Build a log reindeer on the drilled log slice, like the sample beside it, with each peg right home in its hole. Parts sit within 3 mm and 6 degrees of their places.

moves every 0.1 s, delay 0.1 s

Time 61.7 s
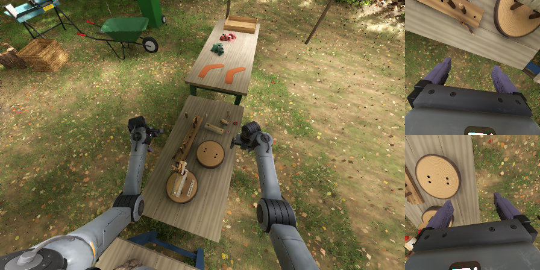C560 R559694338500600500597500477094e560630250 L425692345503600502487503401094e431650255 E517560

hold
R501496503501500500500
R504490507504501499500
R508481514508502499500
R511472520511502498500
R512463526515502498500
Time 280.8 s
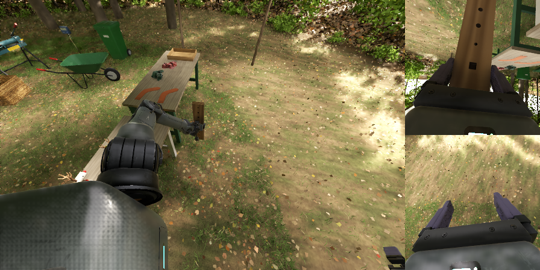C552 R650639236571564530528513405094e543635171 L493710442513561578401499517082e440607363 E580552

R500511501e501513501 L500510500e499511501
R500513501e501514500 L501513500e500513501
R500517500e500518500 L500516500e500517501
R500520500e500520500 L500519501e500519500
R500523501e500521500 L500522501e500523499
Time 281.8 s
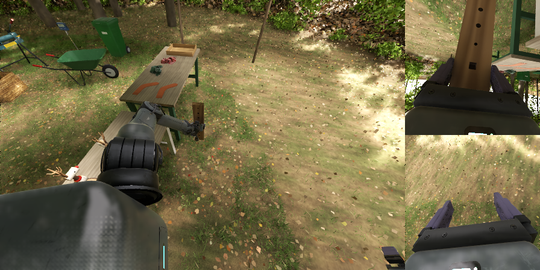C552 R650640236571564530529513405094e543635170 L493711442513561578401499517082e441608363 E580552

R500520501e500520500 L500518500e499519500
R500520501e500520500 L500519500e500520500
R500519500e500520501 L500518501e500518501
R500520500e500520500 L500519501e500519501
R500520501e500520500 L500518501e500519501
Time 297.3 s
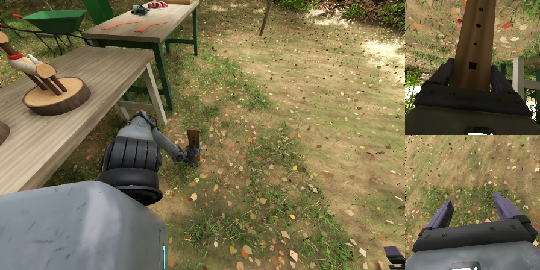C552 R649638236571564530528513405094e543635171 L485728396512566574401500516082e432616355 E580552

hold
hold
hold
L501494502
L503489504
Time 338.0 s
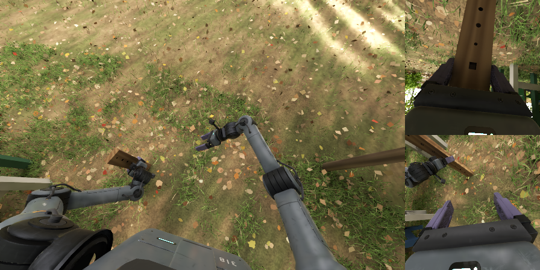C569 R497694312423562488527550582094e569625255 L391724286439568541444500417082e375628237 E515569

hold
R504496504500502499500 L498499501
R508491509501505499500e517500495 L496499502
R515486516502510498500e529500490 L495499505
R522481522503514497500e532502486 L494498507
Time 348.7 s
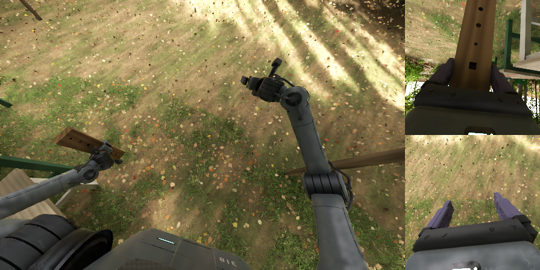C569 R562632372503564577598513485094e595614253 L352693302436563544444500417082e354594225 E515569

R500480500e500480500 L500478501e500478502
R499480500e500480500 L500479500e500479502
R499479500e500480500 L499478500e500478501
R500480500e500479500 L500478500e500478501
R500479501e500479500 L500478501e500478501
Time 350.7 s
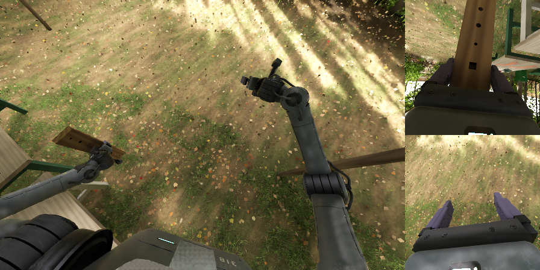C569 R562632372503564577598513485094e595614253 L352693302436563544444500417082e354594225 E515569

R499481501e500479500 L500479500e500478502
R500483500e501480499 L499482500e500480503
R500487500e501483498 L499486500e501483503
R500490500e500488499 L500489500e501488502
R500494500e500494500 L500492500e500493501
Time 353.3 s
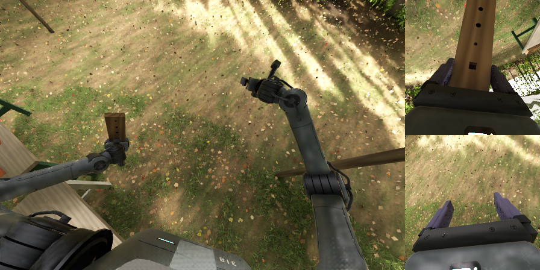C569 R562634372503564577598513485094e595614252 L377693315451568554414452484082e355593241 E515569

L508493504493514509500
L506493504493514508500
L505493504492513509500
L504493503492513510500
L503493501493513509500
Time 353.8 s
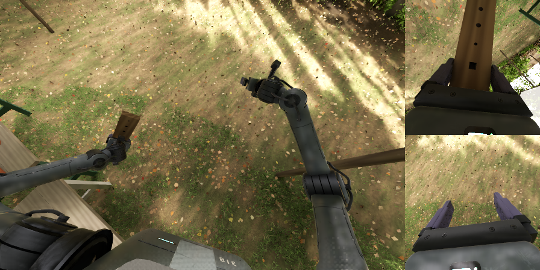C569 R562634372503564577598513485094e595614252 L380689318454569556424437515082e355590244 E515569

L502492501493513509500
L500492501492513510500
L500493500492512511500
L498492500492512511500
L497492500492512510500
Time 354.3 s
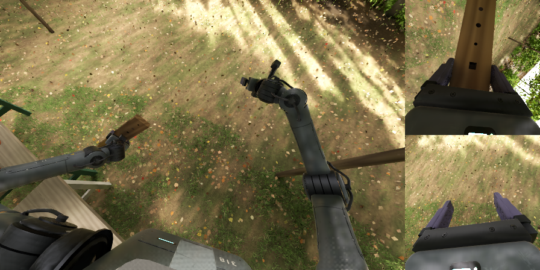C569 R562634372503564577598513485094e595614252 L381686318454568557445428542082e355585246 E515569

L496491499492512510500
L496492498492512511500
L495492497492512511500
L494492497492511511500
L493492496491511512500
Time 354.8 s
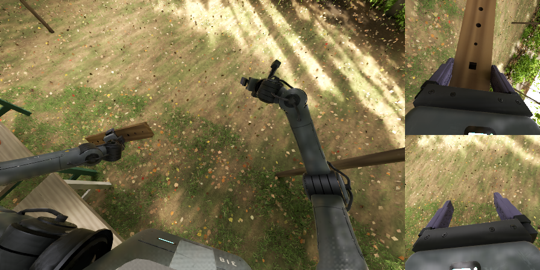C569 R562634372503564577598513485094e595614252 L379682317454568557472428564082e354578248 E515569

L492492495491511512500
L492492494491511511500
L491492493491511511500
L491492493491510511500
L490493492490510511500
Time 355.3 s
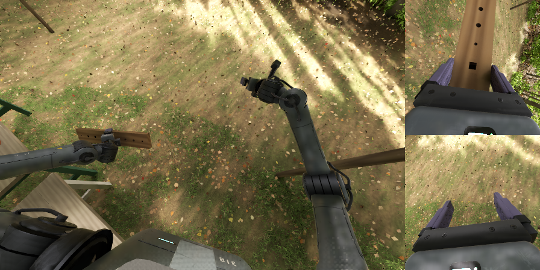C569 R562634372503564577598513485094e595614252 L374678314451568555503438579082e354570250 E515569

L490493491490510511500
L490493489490510511500
L490494488489510511500
L490494488489510511500
L491495488489510510500
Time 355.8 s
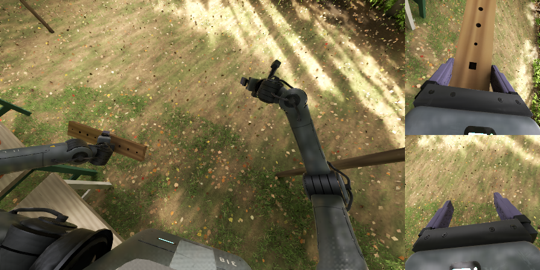C569 R562634372503564577598513485094e595614252 L369675308448568551531459586082e355563252 E515569

L491495487488510510500
L492496485488510510500
L493497484488510509500
L494498484488509508500
L495498486490508508500
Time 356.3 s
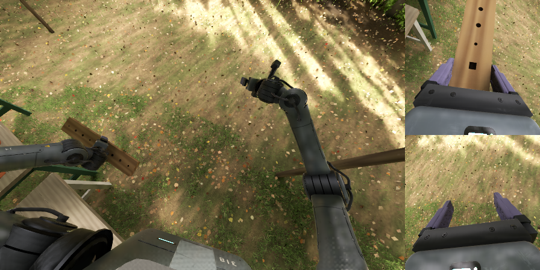C569 R562634372503564577598513485094e595614252 L365673300445570546553487584082e357557254 E515569

L496499489492507506500
L497499493495504504500
L498499497498502502500
hold
hold
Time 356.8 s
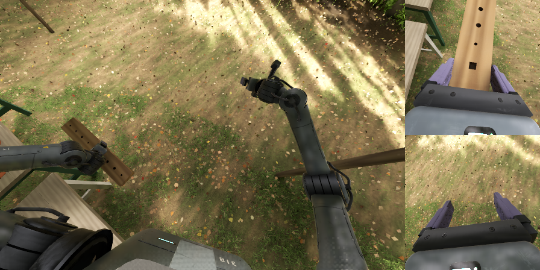C569 R562634372503564577598513485094e595614252 L364673295444571543561500579082e357556255 E515569

hold
hold
B496501500
B490503500
B485506500
B480508500
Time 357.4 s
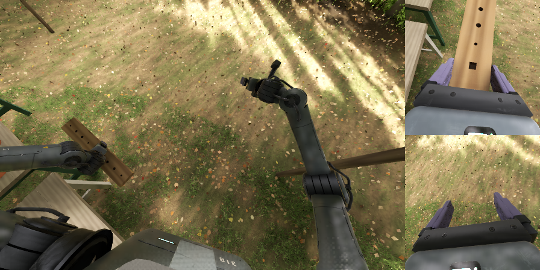C569 R562634372503564577598513485094e594614251 L364673296444571543561500579082e357556254 E515569

B475509500
B471510500
B466511500
B462513500
B458515501
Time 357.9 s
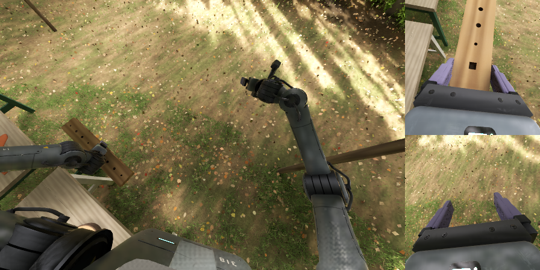C569 R562634372503564577598513485094e594614250 L364673296444571543561500579082e356556253 E515569

B454516501
B450518500
B447519500
B444520500
B441520500
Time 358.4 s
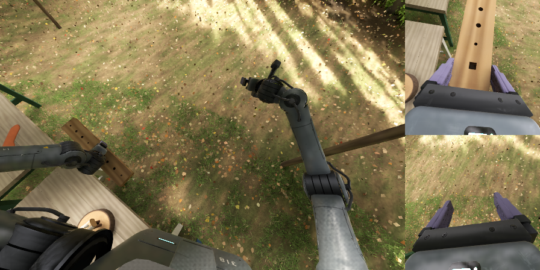C569 R562634372503564577598513485094e593614249 L363673296444571543561500579082e355556252 E515569

B439521500
B437522501
B435523501
B433524500
B432524500
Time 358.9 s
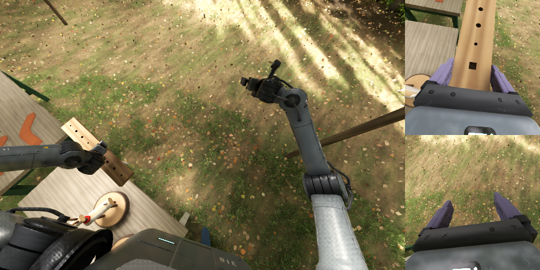C569 R562634372503564577598513485094e593614249 L364673296444571543561500579082e355556251 E515569

B431524500
B431524501
B431525501
B431524500
L500498500 B432524500
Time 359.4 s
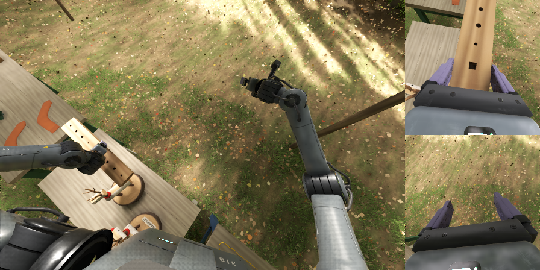C569 R562634372503564577598513485094e593614249 L363673296444571543561500579082e355556251 E515569

B433523500
L499498500500500501500 B435523500
B437522500
L500499501 B439522501
B441521501
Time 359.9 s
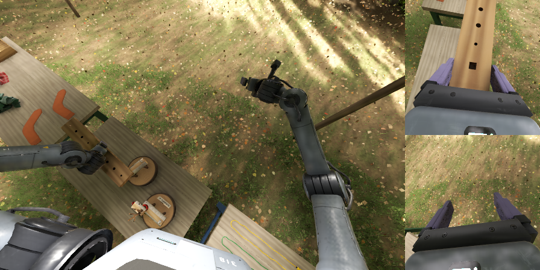C569 R562634372503564577598513485094e593614249 L363673295444570543561500579082e355556252 E515569

L500499500 B444520500
B447518500
B451517500
B455516500
B458515500
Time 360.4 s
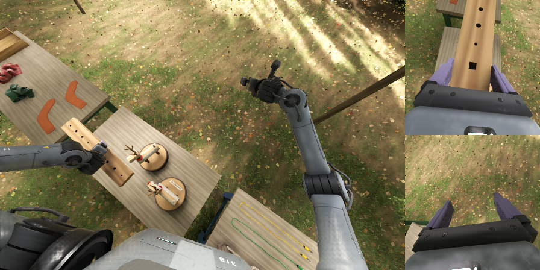C569 R562634372503564577598513485094e594614250 L364673295444570543561500579082e356556252 E515569

B462513501
B467512501
B472510500
B476508500
B480507500
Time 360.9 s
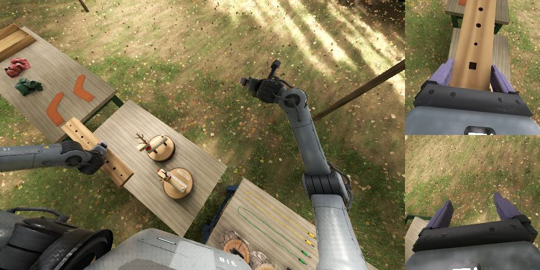C569 R562634372503564577598513485094e595614251 L364673295444570543561500579082e356556253 E515569

B485505500
B491503500
B496502500
hold
hold
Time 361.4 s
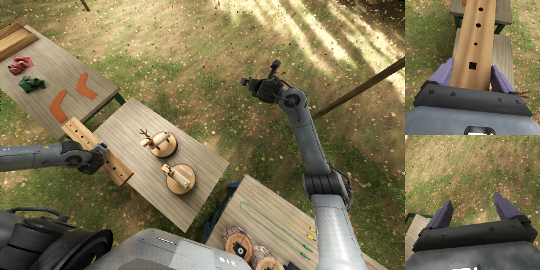C569 R562634372503564577598513485094e595614252 L364673295444570543561500579082e357556255 E515569

hold
hold
hold
R500503500 L500501500
R500509500e500509500 L500508500e500508500
R500517500e500517500 L500516500e500516500
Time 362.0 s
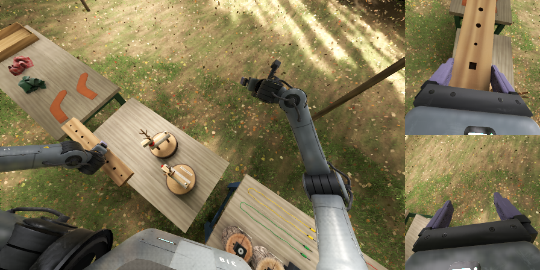C569 R562634372503564577598513485094e595615252 L364673296444570543561500579082e357558254 E515569

R500522500e500521500 L500521499e500521500
R500524500e501521499 L500523500e499524499
R500523500e501521499 L500522500e500522500
R500521500e500520500 L500520500e500520500
R500518501e500520500 L500518501e500518500
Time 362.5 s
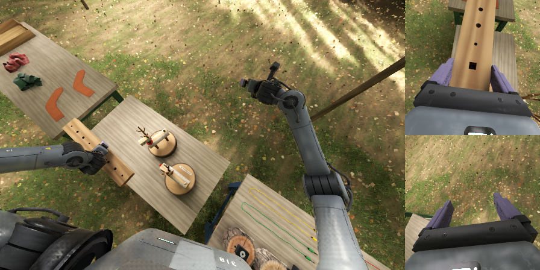C569 R562636372503564577598513485094e595615252 L364675295444570543561500579082e357559254 E515569

R500519500e500520500 L500518500e500519500
R499520500e500520500 L500518499e500519500
R499519500e500520500 L500518500e500519500
R500516501e500519501 L500516500e501516500
R500511501e499517502 L500510500e502511501
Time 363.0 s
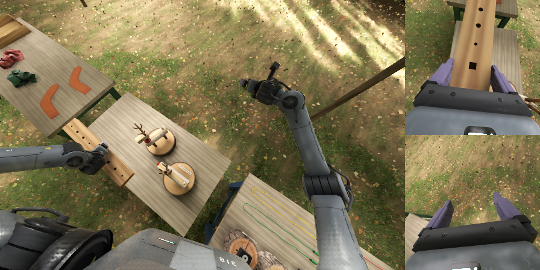C569 R562635372503564577598513485094e595615252 L364675295444570543561500579082e357559254 E515569

L500503500
L499499501
hold
hold
hold
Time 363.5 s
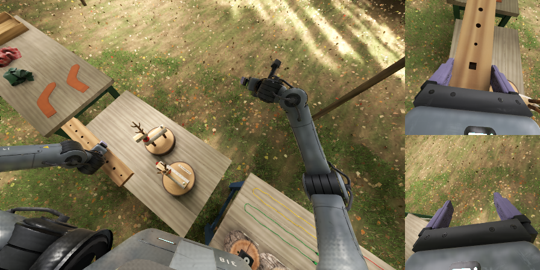C569 R562634372503564577598513485094e595614252 L364673295444570543561500579082e357556255 E515569

L500507501
L500517502
L501531503
L501542505499500499500
L501549504
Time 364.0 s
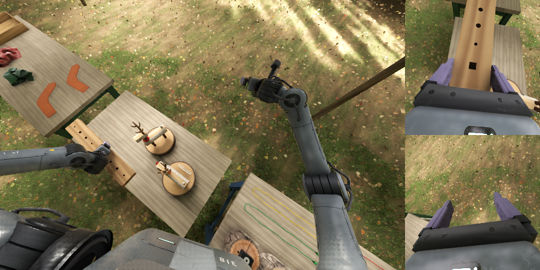C569 R562634372503564577598513485094e595614252 L364683297444571543561501579082e355570250 E515569

L500552505
L500552504500500499500
L501551505
L503546507
L505542506
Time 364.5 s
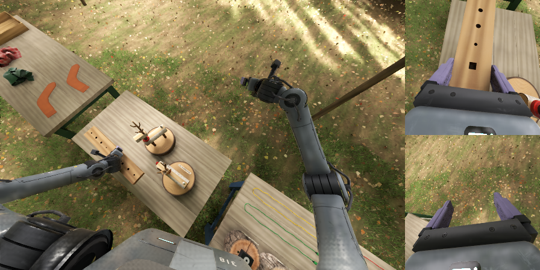C569 R562634372503564577598513485094e595614252 L364712300445572542561501579082e358601238 E515569

L505536506500500500500
L505532507
L505531508
L505531507
L505530506
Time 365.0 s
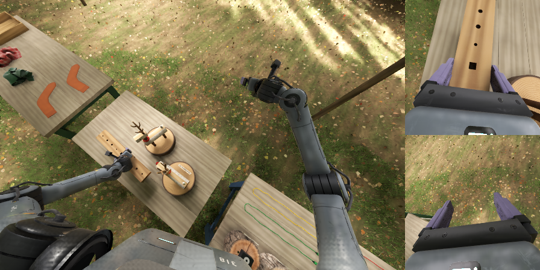C569 R562634372503564577598513485094e595614252 L366732303445572542561501579082e368620237 E515569

L504528505
L503525504
L503521503
L502518503
L501517502
